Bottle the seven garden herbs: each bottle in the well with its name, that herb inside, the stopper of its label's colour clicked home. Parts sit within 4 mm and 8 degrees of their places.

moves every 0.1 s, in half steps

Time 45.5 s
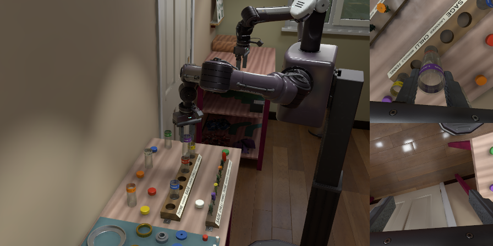C526 R574641689500600500459500409110e647567697 L501681571500600500411500455035e524587507

L475548421e511532451
L485574449
L492580473
L496564487
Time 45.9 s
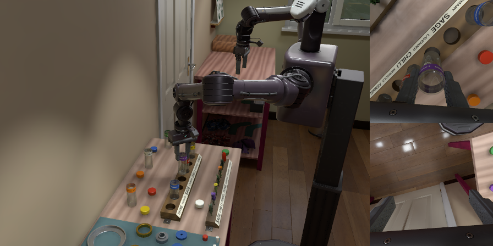C526 R573640689500600500459500409110e647567697 L498697561500600500411500454035e525594499

L501538494
L504514499
hold
hold
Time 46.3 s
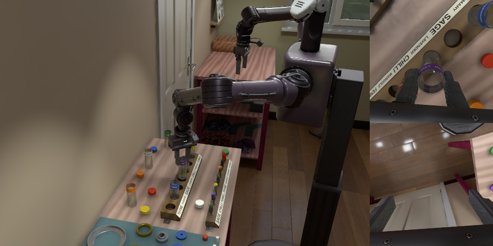C526 R574640689500600500459500409110e647567697 L498700560499600500411500455035e525597500

hold
hold
hold
L502498500
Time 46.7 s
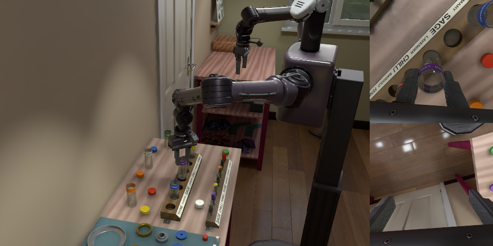C526 R573641689500600500459500409110e647567697 L498700560500600500411500455035e525597500

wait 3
L502498500
hold
L500502500500500498500
L498510502
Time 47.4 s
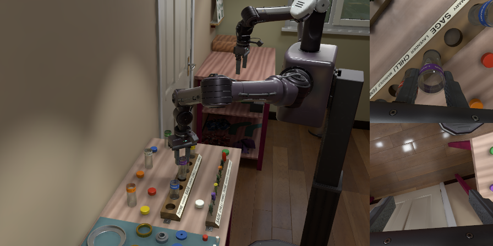C526 R573641689500600500459500409110e647567697 L498701561500600500411500455035e524597500

L500520502500500498500
L502528500
L502530498
L502528498
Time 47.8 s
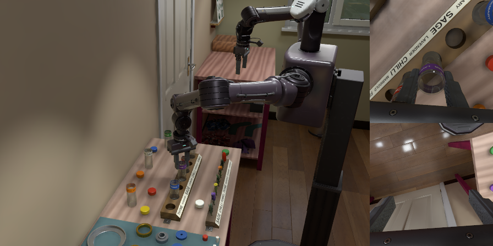C526 R573641689500600500459500409110e647567697 L497707561501600500411501455035e523600502

L502516498
hold
hold
hold
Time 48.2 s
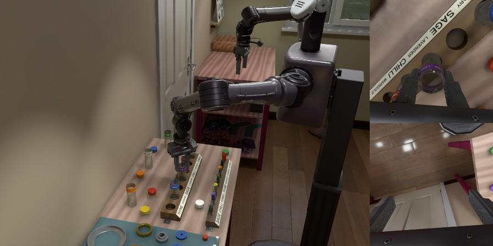C526 R574641689500600500459500409110e647567697 L497708561501600500411501455035e523601503

L502500498500500500521
hold
hold
hold
hold
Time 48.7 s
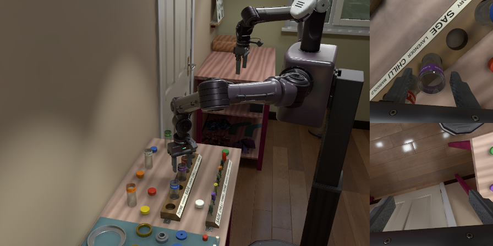C526 R573641689500600500459500409110e647567697 L497709561501600500411500455056e523601503

hold
L502494498
L500468498
L495444495e507470491
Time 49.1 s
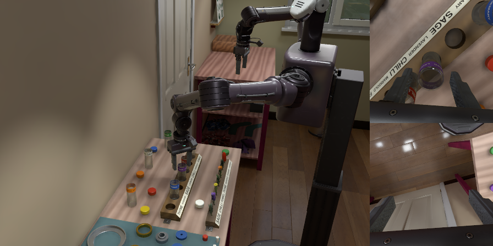C526 R573641689500600500459500409110e647567697 L497704561501600500411501455056e523600502

L471448477
L444468457
L425486448
L417500443
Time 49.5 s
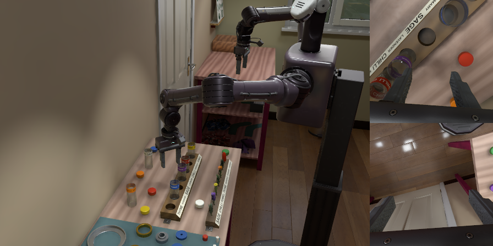C526 R574640689500600500459500409110e647567697 L486698553501600500411501454056e525596499

L417504443e493516509
L417504443
L419504444
L421502446500502502500e483524536
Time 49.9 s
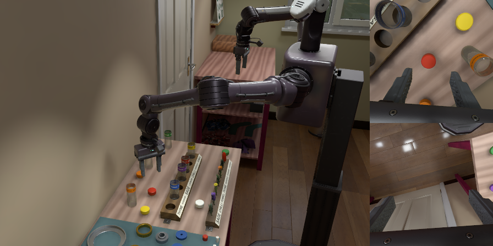C526 R573641689500600500459500409110e647567697 L464699539501600500411501455056e523599503

L421500446
L427506447
L441512461
L461516474
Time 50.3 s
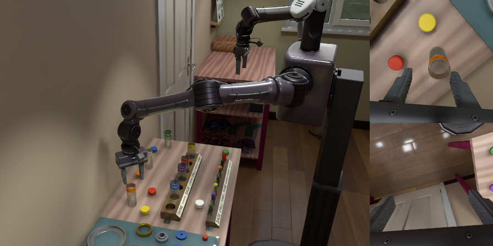C526 R573641689500600500459500409110e647566697 L451701530501600500410501455056e519605514

L484510487
L499500496
hold
hold
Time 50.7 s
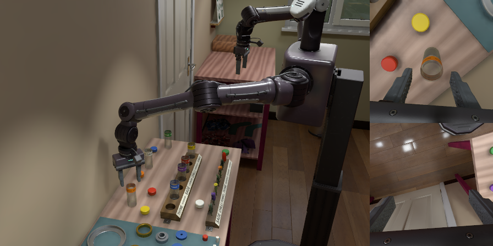C526 R574640689500600500459500409110e648566697 L448703528501600500411501455056e518607517

hold
hold
L506500499
hold
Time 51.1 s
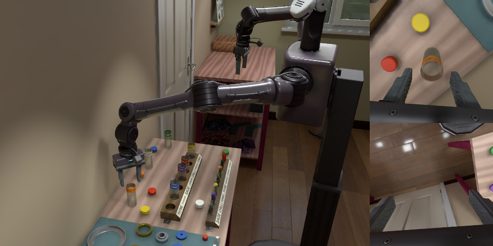C526 R573641689500600500459500409110e647566697 L448703528501600500411500455056e518607517

hold
hold
L506516499
L504536499
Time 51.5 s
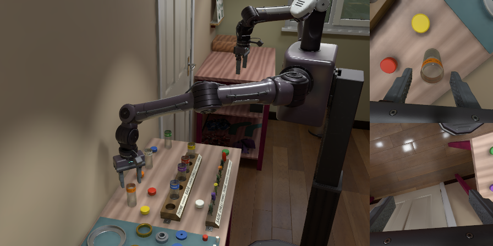C526 R574640689500600500459500409110e647566697 L448706528501600500411500455056e518608517

L504538501
L502528500500500502500
L504514499
hold
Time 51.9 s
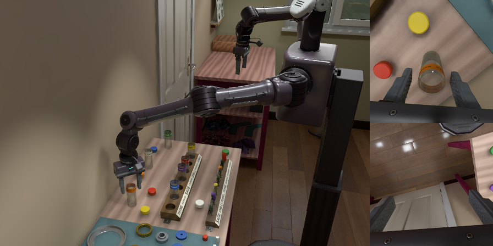C526 R573641689500600500459500409110e647566697 L448711528500600500411500455056e518612519

hold
hold
hold
hold
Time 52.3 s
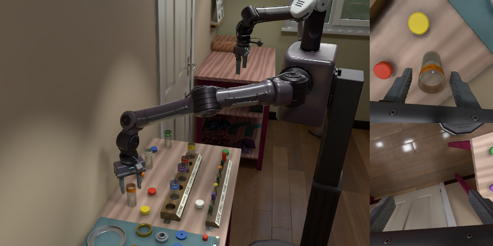C526 R573640689500600500459500409110e647566697 L448711528500600500411500455056e518612518

L504498499500500500460
L504498499500500500460
L506498499500500500460
hold
hold
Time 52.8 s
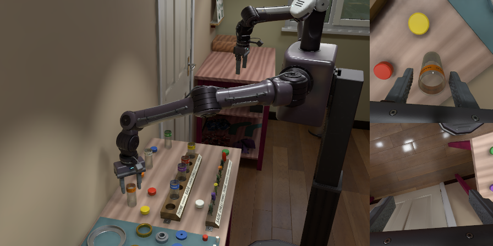C526 R573640689500600500459500409110e647566697 L448711528500600500411500455046e518612518

L504496501500500500460
L504498501500500500465
hold
L511482506
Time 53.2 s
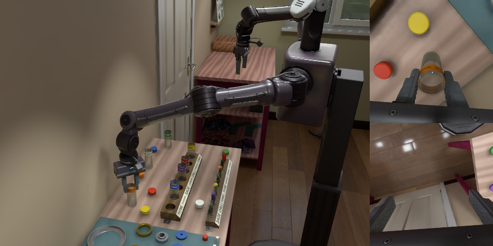C526 R573640689500600500459500409110e647566697 L448711528500600500411500455035e518613519

L522456517
L537440536
L557440555
L567446569
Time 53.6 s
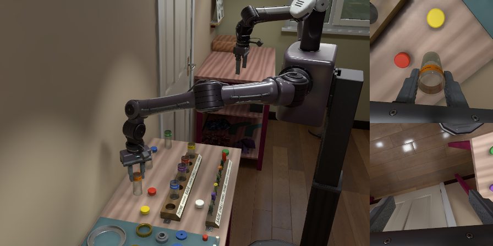C526 R573640689500600500459500409110e647566697 L455701536500600500411500455035e520604509

L568452573
L568456575
L568458573e502478502
L568456573e501468510
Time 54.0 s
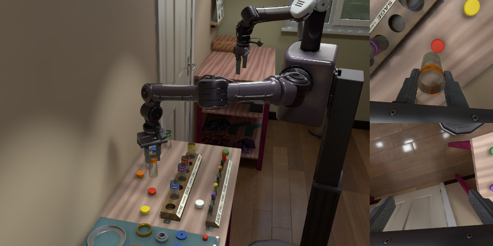C526 R573641689500600500459500409110e647566697 L468692550500600500411499455035e522599504

L568456573e500466516
L570456573e499462522
L570460573e498462530
L570464575e494470538
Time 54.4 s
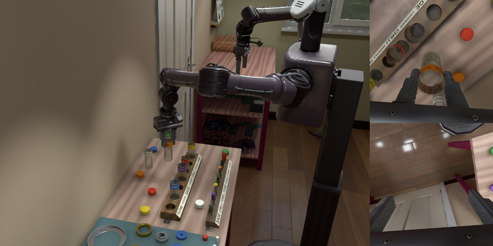C526 R573640689500600500459500409110e647567697 L483682567499600500411500455035e522590508

L572474575e495468546
L568496573e492480551
L561528566e486508551
L551560552e483530546
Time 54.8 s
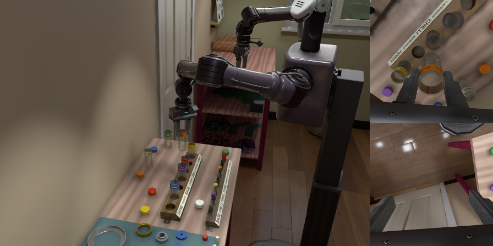C526 R574641690500600500459500409110e647567697 L500681585500600499411500455035e521587519

L533580535502498500500
L517580519
L509564507
L506540501
